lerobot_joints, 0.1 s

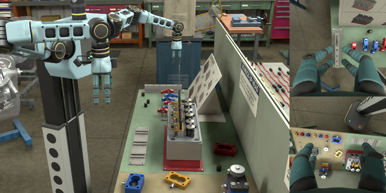R joints 0 111 17 133 -63 87 109, 331 -289 399, 0 0 -100, -44 90 0, 112, tips 19 -66 131, 19 66 131, -19 66 131, -19 -66 131. L joints 68 102 -92 63 -74 71 -111, 246 720 210, 0 -1 -100, 34 -94 1, 20, tips 19 18 131, 19 -18 131, -19 -18 131, -19 18 131. Torso joints 847. Base. Camera 896 -1172 831, -39 83 -40, 91 41 -2
{"right_j1.pos": 0.3, "right_j2.pos": 111.0, "right_j3.pos": 16.5, "right_j4.pos": 132.9, "right_j5.pos": -63.4, "right_j6.pos": 87.3, "right_j7.pos": 109.1, "right_grip.pos": 100, "right_thumb_x.pos": 18.6, "right_thumb_y.pos": -65.9, "right_thumb_z.pos": 131.1, "right_index_x.pos": 18.6, "right_index_y.pos": 65.7, "right_index_z.pos": 131.2, "right_middle_x.pos": -18.6, "right_middle_y.pos": 65.7, "right_middle_z.pos": 131.2, "right_ring_x.pos": -18.6, "right_ring_y.pos": -65.7, "right_ring_z.pos": 131.2, "left_j1.pos": 68.1, "left_j2.pos": 101.6, "left_j3.pos": -92.4, "left_j4.pos": 63.3, "left_j5.pos": -74.2, "left_j6.pos": 71.2, "left_j7.pos": -111.1, "left_grip.pos": 18, "left_thumb_x.pos": 18.6, "left_thumb_y.pos": 18.3, "left_thumb_z.pos": 131.1, "left_index_x.pos": 18.6, "left_index_y.pos": -18.3, "left_index_z.pos": 131.5, "left_middle_x.pos": -18.6, "left_middle_y.pos": -17.7, "left_middle_z.pos": 131.2, "left_ring_x.pos": -18.6, "left_ring_y.pos": 17.9, "left_ring_z.pos": 131.2, "t1.pos": 846.8, "forward.pos": 0.0, "left.pos": 0.0, "turn_left.pos": 0.0}

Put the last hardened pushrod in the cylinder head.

{"right_j1.pos": 0.2, "right_j2.pos": 111.1, "right_j3.pos": 16.5, "right_j4.pos": 132.9, "right_j5.pos": -63.3, "right_j6.pos": 87.3, "right_j7.pos": 109.1, "right_grip.pos": 100, "right_thumb_x.pos": 18.6, "right_thumb_y.pos": -65.8, "right_thumb_z.pos": 131.2, "right_index_x.pos": 18.6, "right_index_y.pos": 65.7, "right_index_z.pos": 131.2, "right_middle_x.pos": -18.6, "right_middle_y.pos": 65.7, "right_middle_z.pos": 131.2, "right_ring_x.pos": -18.6, "right_ring_y.pos": -65.7, "right_ring_z.pos": 131.2, "left_j1.pos": 67.9, "left_j2.pos": 100.8, "left_j3.pos": -92.4, "left_j4.pos": 61.8, "left_j5.pos": -74.4, "left_j6.pos": 71.1, "left_j7.pos": -111.8, "left_grip.pos": 18, "left_thumb_x.pos": 18.6, "left_thumb_y.pos": 18.8, "left_thumb_z.pos": 131.3, "left_index_x.pos": 18.6, "left_index_y.pos": -18.2, "left_index_z.pos": 131.5, "left_middle_x.pos": -18.6, "left_middle_y.pos": -17.6, "left_middle_z.pos": 131.3, "left_ring_x.pos": -18.6, "left_ring_y.pos": 17.3, "left_ring_z.pos": 131.5, "t1.pos": 846.8, "forward.pos": 0.1, "left.pos": -0.1, "turn_left.pos": 0.0}
